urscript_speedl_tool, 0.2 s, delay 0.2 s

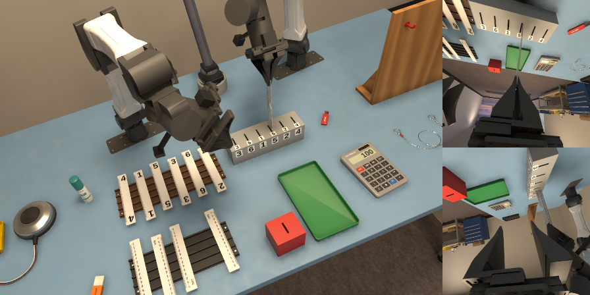R -71 567 526, 70 63 32, -36 -7 93, 56. L 43 559 688, 20 84 -51, 94 -1 35, 1. Camera 781, -10 75 65, 99 13 0

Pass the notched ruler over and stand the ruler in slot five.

speedl(in_tool([0.000, 0.000, 0.000, 0.00, 0.00, 0.00]), a=5) # right
rq_move(65) # right
speedl(in_tool([-0.006, -0.003, 0.003, 0.01, -0.02, 0.00]), a=5) # left
rq_move(255) # left
